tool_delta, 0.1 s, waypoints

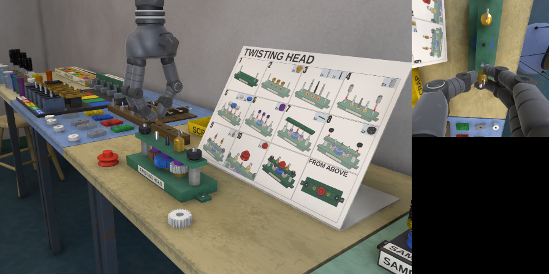R -111 197 788, 1 100 -1, -80 0 -60, 8, tips 0 -15 176, 15 13 178, -15 16 178. Base. Camera 334, 0 31 95, 100 0 0

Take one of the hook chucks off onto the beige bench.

R456492490500500499492t500506498i500497499m500493498 B500500500
